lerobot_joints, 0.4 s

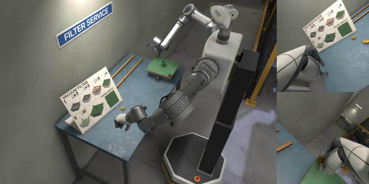R joints 76 61 -114 103 57 -76 154, 610 -423 101, 0 0 -100, 17 -99 0, 21, tips 15 30 134, 26 69 136, 6 64 133, -11 46 60. L joints 28 109 -83 123 -12 -18 111, 422 503 174, 0 0 -100, -100 0 0, 9, tips 16 -33 134, 16 -69 135, 7 -47 80, -11 -44 71. Torso joints 852. Base. Camera -51 1210 1250, 34 -65 -68, -88 -47 0
{"right_j1.pos": 76.1, "right_j2.pos": 61.1, "right_j3.pos": -114.4, "right_j4.pos": 103.5, "right_j5.pos": 56.7, "right_j6.pos": -76.1, "right_j7.pos": 153.5, "right_grip.pos": 20, "right_thumb_x.pos": 15.1, "right_thumb_y.pos": 29.7, "right_thumb_z.pos": 134.2, "right_index_x.pos": 25.7, "right_index_y.pos": 68.6, "right_index_z.pos": 136.0, "right_middle_x.pos": 5.9, "right_middle_y.pos": 64.3, "right_middle_z.pos": 133.4, "right_ring_x.pos": -10.7, "right_ring_y.pos": 46.3, "right_ring_z.pos": 60.1, "left_j1.pos": 27.9, "left_j2.pos": 108.8, "left_j3.pos": -83.2, "left_j4.pos": 123.1, "left_j5.pos": -11.8, "left_j6.pos": -17.9, "left_j7.pos": 111.1, "left_grip.pos": 9, "left_thumb_x.pos": 15.6, "left_thumb_y.pos": -32.5, "left_thumb_z.pos": 134.0, "left_index_x.pos": 16.4, "left_index_y.pos": -68.6, "left_index_z.pos": 135.2, "left_middle_x.pos": 6.7, "left_middle_y.pos": -47.3, "left_middle_z.pos": 80.1, "left_ring_x.pos": -11.0, "left_ring_y.pos": -43.5, "left_ring_z.pos": 71.2, "t1.pos": 852.0, "forward.pos": 0.0, "left.pos": 0.0, "turn_left.pos": 0.0}

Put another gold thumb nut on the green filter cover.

{"right_j1.pos": 76.1, "right_j2.pos": 60.9, "right_j3.pos": -114.4, "right_j4.pos": 103.2, "right_j5.pos": 56.9, "right_j6.pos": -76.2, "right_j7.pos": 153.4, "right_grip.pos": 28, "right_thumb_x.pos": 15.0, "right_thumb_y.pos": 25.9, "right_thumb_z.pos": 133.7, "right_index_x.pos": 26.1, "right_index_y.pos": 73.5, "right_index_z.pos": 136.0, "right_middle_x.pos": 5.9, "right_middle_y.pos": 69.8, "right_middle_z.pos": 133.6, "right_ring_x.pos": -10.7, "right_ring_y.pos": 45.5, "right_ring_z.pos": 60.7, "left_j1.pos": 27.9, "left_j2.pos": 108.8, "left_j3.pos": -83.2, "left_j4.pos": 123.1, "left_j5.pos": -11.9, "left_j6.pos": -17.8, "left_j7.pos": 111.1, "left_grip.pos": 9, "left_thumb_x.pos": 15.4, "left_thumb_y.pos": -32.5, "left_thumb_z.pos": 134.0, "left_index_x.pos": 16.2, "left_index_y.pos": -69.4, "left_index_z.pos": 135.0, "left_middle_x.pos": 7.0, "left_middle_y.pos": -47.6, "left_middle_z.pos": 80.0, "left_ring_x.pos": -11.0, "left_ring_y.pos": -44.2, "left_ring_z.pos": 70.8, "t1.pos": 851.9, "forward.pos": 0.1, "left.pos": 0.1, "turn_left.pos": 0.0}
